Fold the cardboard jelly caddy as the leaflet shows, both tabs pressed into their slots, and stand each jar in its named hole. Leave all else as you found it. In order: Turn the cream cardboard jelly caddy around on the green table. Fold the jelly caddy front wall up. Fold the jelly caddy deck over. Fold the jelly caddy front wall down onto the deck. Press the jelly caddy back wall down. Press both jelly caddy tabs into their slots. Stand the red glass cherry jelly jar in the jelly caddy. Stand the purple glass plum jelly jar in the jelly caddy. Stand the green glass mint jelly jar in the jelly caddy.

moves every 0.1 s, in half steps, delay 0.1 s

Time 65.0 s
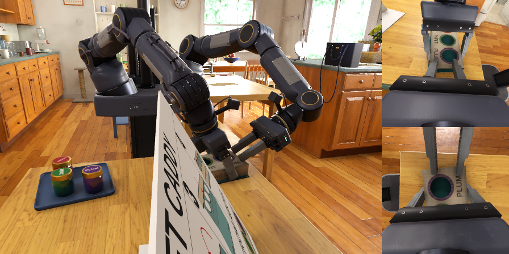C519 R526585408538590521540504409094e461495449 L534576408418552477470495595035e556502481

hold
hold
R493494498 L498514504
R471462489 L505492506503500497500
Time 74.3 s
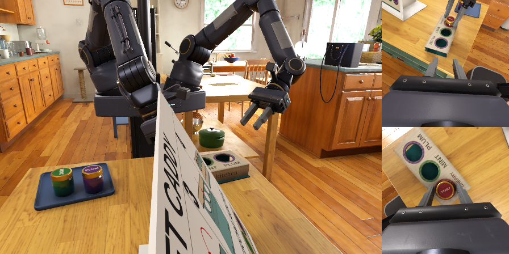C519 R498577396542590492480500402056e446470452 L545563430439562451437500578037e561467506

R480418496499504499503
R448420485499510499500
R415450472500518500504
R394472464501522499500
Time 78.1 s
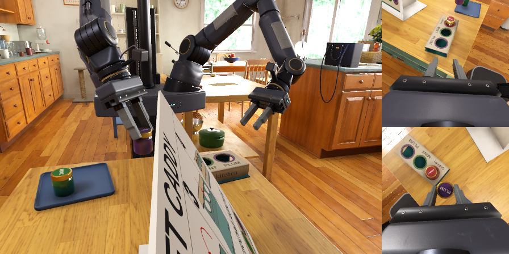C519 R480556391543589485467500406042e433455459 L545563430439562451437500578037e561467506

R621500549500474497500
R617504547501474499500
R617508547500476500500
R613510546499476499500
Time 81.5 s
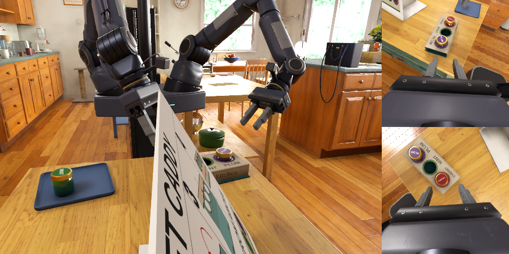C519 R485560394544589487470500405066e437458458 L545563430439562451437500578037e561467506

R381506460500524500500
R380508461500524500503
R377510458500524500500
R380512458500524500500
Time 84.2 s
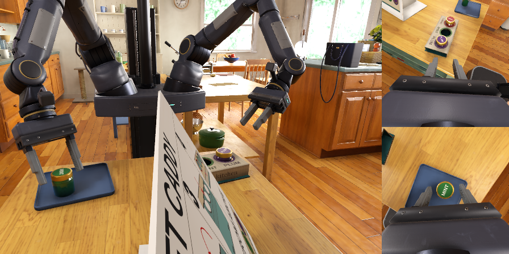C519 R435576377536589472438500422069e413465446 L545563430439562451437500578037e561467506

R500498503
hold
hold
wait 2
R500452500500500500490
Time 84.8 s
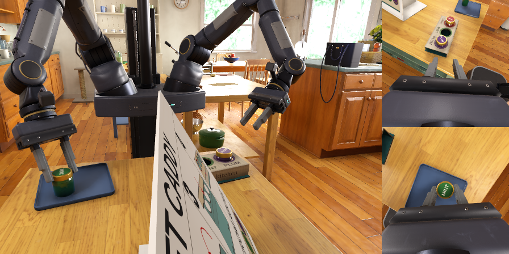C519 R435576377536589472438500422042e413465446 L545563430439562451437500578037e561467506

R507408505500498500500
R539402516500492500500e532450547
R575428529500484500500e544464539
R603458535500478500500
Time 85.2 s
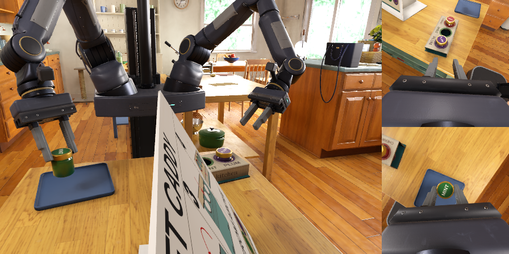C519 R438562378537589473440500420042e416458452 L545563430439562451437500578037e561467506

R617476539500476500500
R624488543500474500500
R624492543500474500500
R623498545499472499500
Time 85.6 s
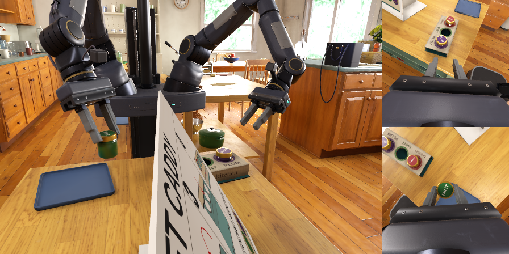C519 R462556386540589479454500411042e426454458 L545563430439562451437500578037e561467506

R623500545499474499500
R617504542500476500500
R620508545501474499500
R614510542499474499500
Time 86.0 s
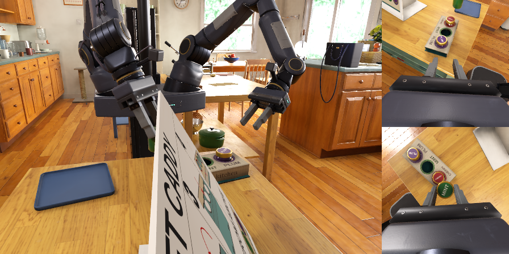C519 R489557395544589487473500404042e438457460 L545563430439562451437500578037e561467506

R606516538499478499500
R575534529500484500500
R542548516501490499500
R513532505
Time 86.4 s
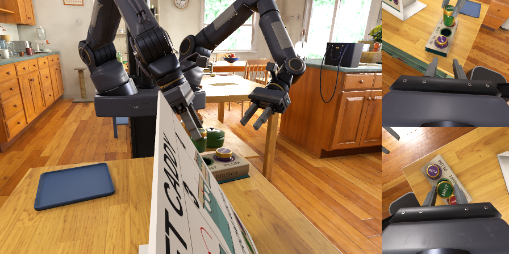C519 R511562403545589495489500401042e450464460 L545563430439562451437500578037e561467506

R500510503
hold
hold
hold
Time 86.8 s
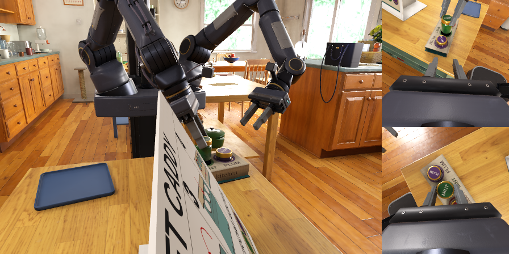C519 R513566403546589496490500400042e451466458 L545563430439562451437500578037e561467506

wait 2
R494498500
hold
R497498500
hold
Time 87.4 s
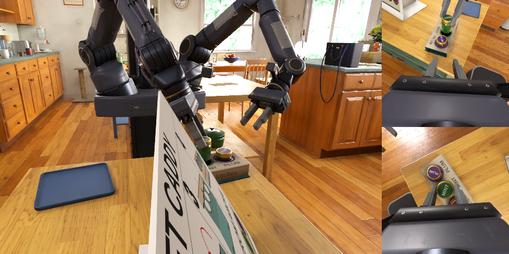C519 R512566403546589496490500400042e451466458 L545563430439562451437500578037e561467506

hold
R496518501
R496538501
R496550501
R497546503500500500514
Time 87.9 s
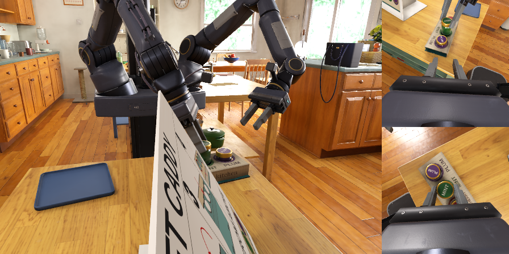C519 R512570403546589496490500400042e451469457 L545563430439562451437500578037e561467506

R497526503
hold
hold
hold
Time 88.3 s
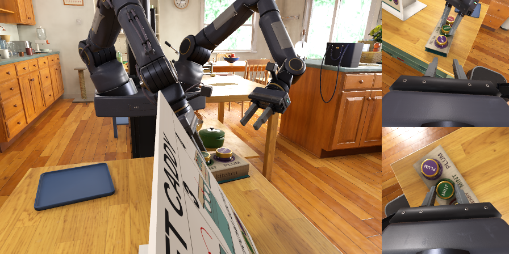C519 R512577403545589496490501400053e452472454 L545563430439562451437500578037e561467506

hold
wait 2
R496456504
R491418511499500499511
R475408529
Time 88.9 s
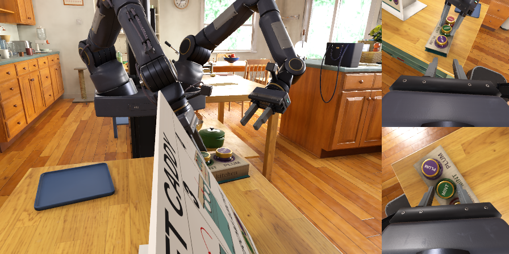C519 R512574403545589496490501400056e451470455 L545563430439562451437500578037e561467506

R457424548500500500523
R445436559
R441440565501500501522
R441444565
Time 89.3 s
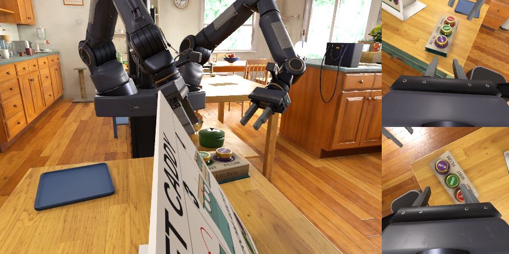C519 R504557412546589495490500401079e443454465 L545563430439562451438500578037e561467506

R444448563
R464470538
R487490515
hold
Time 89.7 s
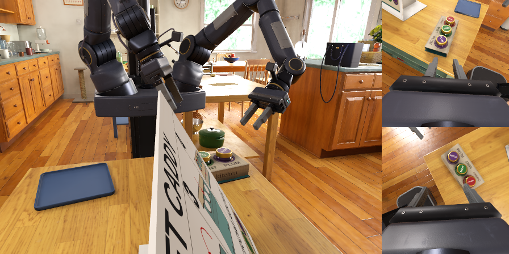C519 R494547423546589495490500401090e432443475 L545563430439562451438500578037e561467506

hold
L491488519500500500518
L483478537500500500535
L481474547
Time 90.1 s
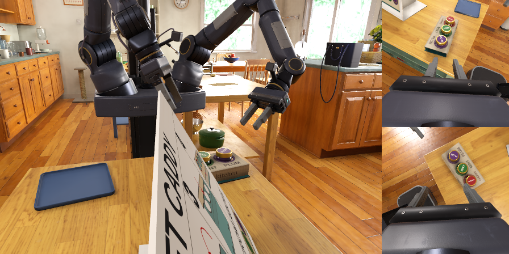C519 R494547424545589496490500401090e432443475 L545562432439562451438500578037e561466507

L481474545500500500540
L481474545500500500539
L481478542
L488486528
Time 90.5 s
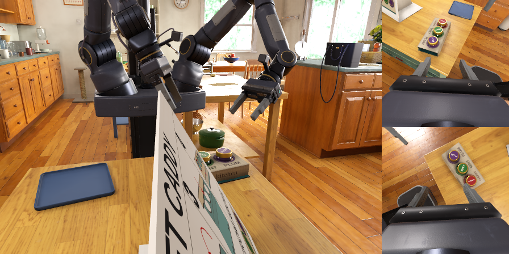C519 R494547424545589496490500401090e433443475 L541557441439562450437500578080e559459515

L495494510
hold
hold
hold
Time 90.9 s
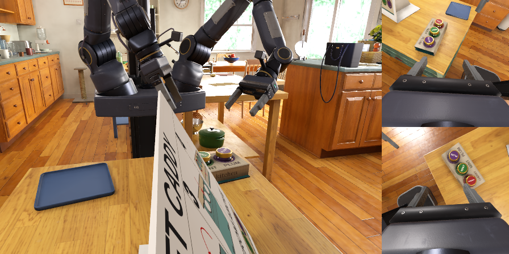C519 R494547424545589496490500401090e433444475 L540555444439562450437500578090e558456517

hold
hold
hold
hold
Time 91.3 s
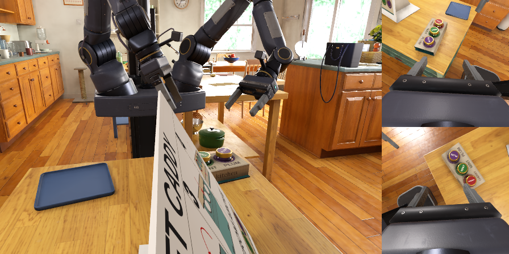C519 R494547424545589496490500401090e433443475 L540555444439562451437500578090e558456517

hold
hold
hold
hold
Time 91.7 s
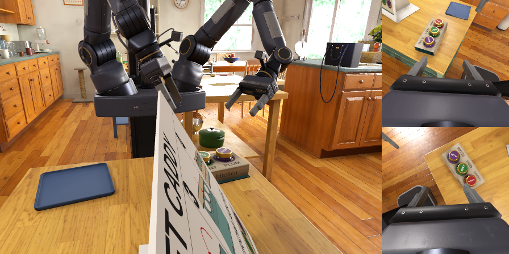C519 R494547424545589496490500401090e433443475 L540555444439562451437500578090e558457517

done
